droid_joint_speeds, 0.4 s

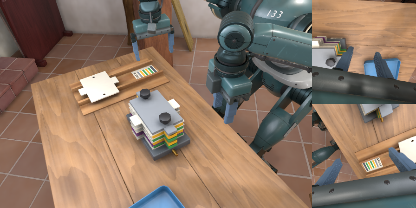R joints 112 30 -93 91 -70 98 -16, 462 -115 201, -3 0 -100, 98 -21 -3, 110. L joints 119 47 -100 93 -70 101 -148, 467 245 223, 0 0 -100, 23 97 0, 49. Torso joints 245. Base. Camera 800 568 671, -32 -66 -68, -87 48 -7

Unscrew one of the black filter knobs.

[-0.02, -0.24, -0.01, -0.36, -0.02, 0.03, 1.36, 0.00, 0.00, 0.00, 0.00, 0.00, 0.00, 0.00, 0.00, 0.56, 0.000, 0.000, 0.000, 0.000]
